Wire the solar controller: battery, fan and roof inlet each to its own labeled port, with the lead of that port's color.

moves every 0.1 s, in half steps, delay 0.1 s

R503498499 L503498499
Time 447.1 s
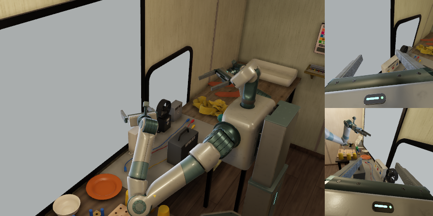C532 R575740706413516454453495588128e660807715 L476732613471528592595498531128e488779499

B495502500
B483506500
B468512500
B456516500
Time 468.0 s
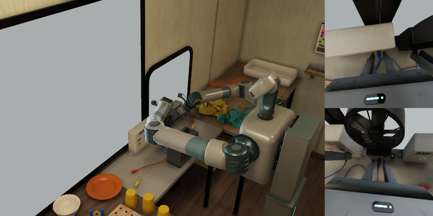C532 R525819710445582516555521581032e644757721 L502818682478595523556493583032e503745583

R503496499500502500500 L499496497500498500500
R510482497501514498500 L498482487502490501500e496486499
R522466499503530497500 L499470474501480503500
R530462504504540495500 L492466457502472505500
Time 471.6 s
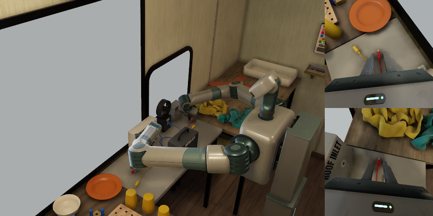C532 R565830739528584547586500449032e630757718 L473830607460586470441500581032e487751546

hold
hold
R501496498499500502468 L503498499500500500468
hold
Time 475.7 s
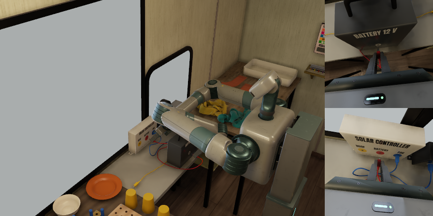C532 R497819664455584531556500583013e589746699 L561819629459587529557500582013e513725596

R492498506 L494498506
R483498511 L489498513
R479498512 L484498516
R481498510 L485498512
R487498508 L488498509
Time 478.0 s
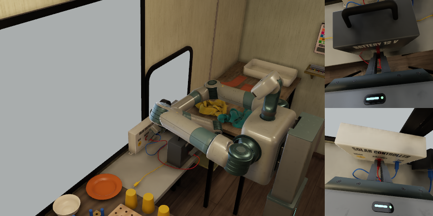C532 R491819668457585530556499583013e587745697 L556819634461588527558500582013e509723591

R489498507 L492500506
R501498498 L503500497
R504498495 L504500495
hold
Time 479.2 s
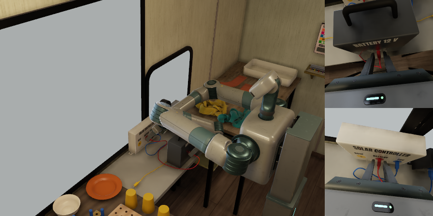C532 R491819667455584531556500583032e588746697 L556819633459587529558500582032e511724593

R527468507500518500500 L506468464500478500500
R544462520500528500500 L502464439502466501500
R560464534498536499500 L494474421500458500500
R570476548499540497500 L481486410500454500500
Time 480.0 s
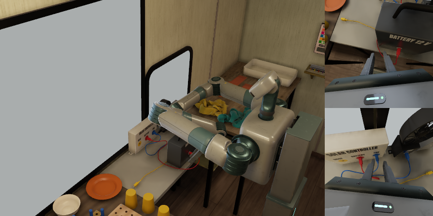C532 R509811680469585543582501558032e594743703 L551813611451587510519499598032e509722591

R577498559501542498500 L423494435498452499500
R574498556500542500500 L411492445499454502500
R572500553498542499500 L404494453499454502500
R575502552500544500500 L399494460499454502500
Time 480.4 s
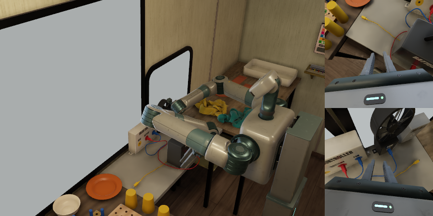C532 R522811691481585549594500535032e601743708 L538812600450587496491500600032e501719579

R575504552501544498500 L394496465499454502500
R578508551501542498500e536504519 L390500470499454502500
R580510549501542498500 L387504473499454502500
R582512550500542500500e538500518 L386510475500454500500
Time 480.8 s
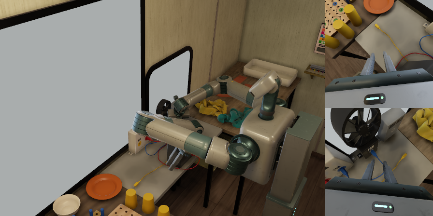C532 R535812700495585552599500510032e608744712 L519812594453586481464500593032e492717562

R585516549500542500500e540492518 L386514475502454501500
R585520547500542500500e540490518 L386520475501454503500
R585524547503542499500e541498517 L390526476499454502500e481534440
R582528544501542498500e537494515 L395530478499456502500e485542452
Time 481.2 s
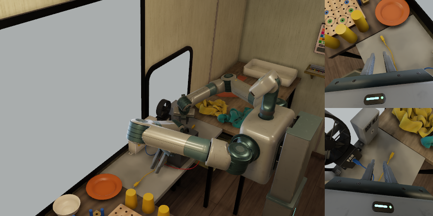C532 R549815709508585552599501485032e616743716 L499815590460586469439500579032e486718548

R576532542501542498500e533494514 L403534481499458502500
R561536532500538500500 L423538484501464503500
R545536522500530500500 L447538488501472503500
R526524511500518500500 L472526494501484503500
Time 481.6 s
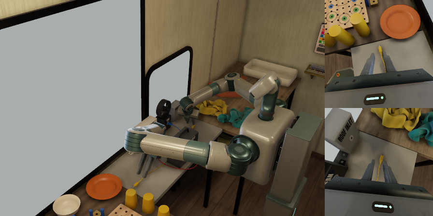C532 R561822717520585549592500461032e622743718 L483822587469586459421501562032e484725541

R512512502
L498502499
hold
R501498498 L501498498500500500500
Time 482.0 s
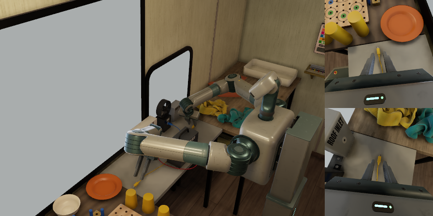C532 R563824718523585547590500456032e623745719 L480824586470586458418500558032e484728540

L501498498
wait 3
L503498499
hold
hold
R511510517502504501500 L491510484500496500500
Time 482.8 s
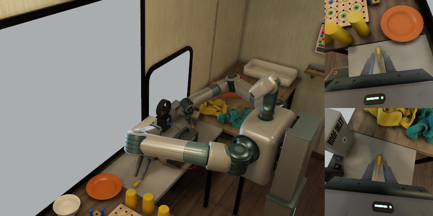C532 R563824718523585547590500456032e623745719 L481824586470586458418500558032e484728540

R519522530502506501500 L481522470500494500500
R519532530 L482532468
R510530519 L490532481
R504526506 L496526492
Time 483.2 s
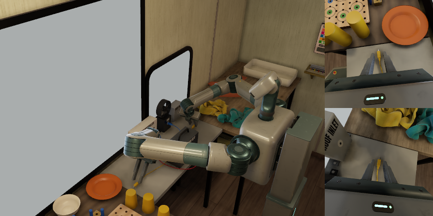C532 R565828722524585547589500454032e625746719 L478828582472586457417500555032e484730537

R502518501500500500500 L499518497
R501510498
R501502498
hold
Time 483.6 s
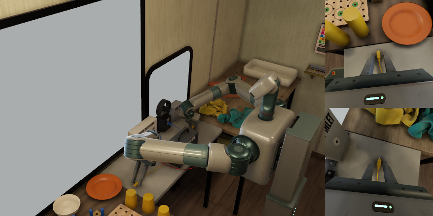C532 R566832722524585547589500454032e625748719 L478832582472586457417500555032e483732537

R503498499500500500468 L503498499500500500468
hold
hold
hold
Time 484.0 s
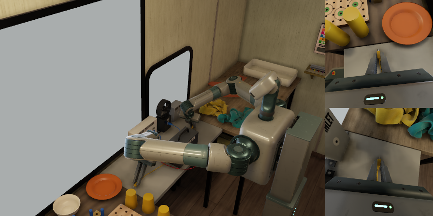C532 R566832722524585547589500454013e626748719 L478832582472586457417500555013e483732537

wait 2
R500484500500488500500 L505474510500512500500
R497472501500474500500 L507450522500526500500e502460507
R494464506500462500500 L514436539502538501500
R493466508500460500500 L518436551500542500500
R490472516500460500500 L521446560500544500500
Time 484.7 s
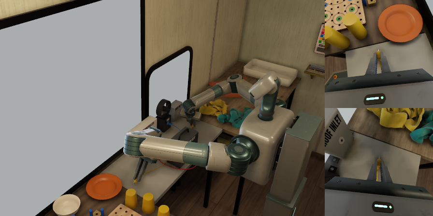C532 R565828723518585550594500465013e628746720 L478825585466586461424500565013e484727538

R485478518500460500500 L519452566500544500500
R482484521500460500500 L518460568500544500500
R480486521500460500500e525480507 L516464569500544500500
R480488521500460500500 L514472569500544500500
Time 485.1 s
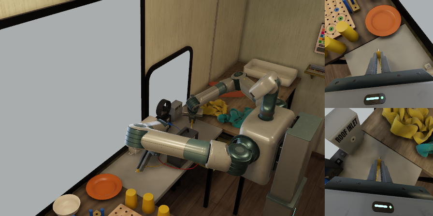C532 R563825726506585553599500489013e634742722 L482817597457586471444500583013e485721544

R483490517499460502500 L511476570502544501500
R486492514499460502500 L508484567502544501500
R487490512501460503500 L506488568502546501500
R488488511502460501500 L506492566500546500500
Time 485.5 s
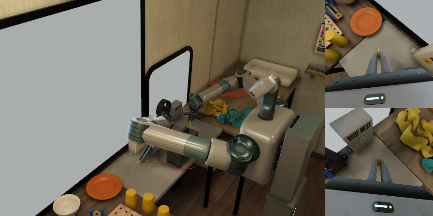C532 R559823730493585552599500513013e640739723 L483813609451586483468500595013e487718549

R490486511500460500500 L506496568500544500500
R490484511500460500500 L506498568502544501500e509492522
R489482513500460500500 L505500570502544501500e509494522
R489480513500460500500 L506500572502544501500
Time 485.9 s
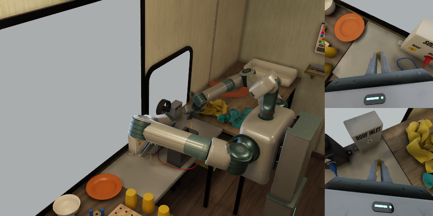C532 R557821732481585549593500536013e647737725 L484812621448586497494500600013e488717553

R486478514500460500500 L510500574501544498500
R485478518500460500500 L512502574501544498500
R481482517499460502500 L513504572500546500500
R481486519501460503500 L513510570502546501500
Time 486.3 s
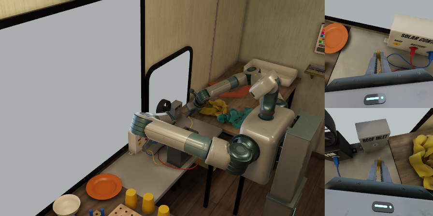C532 R555818735470585543582500558013e654735725 L485812634450586510521500598013e490716557

R478492520501460503500e517488500 L513514566502544501500e502512511
R478502520502460501500 L509524552503542499500
R477508517500462500500 L506530536502538501500
R484508509500474500500 L504526518500526500500
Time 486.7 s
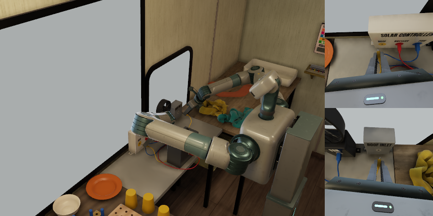C532 R551817739459585535565500576013e659733725 L487815646454586524546500589013e491718560

L502512507
hold
R501498498
R501498498
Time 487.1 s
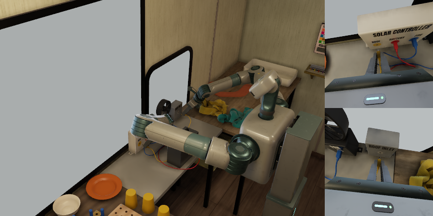C532 R549819740456585530556500583013e659733725 L487818649457586529556500583013e490720559

hold
hold
L499498497
hold
L499498496
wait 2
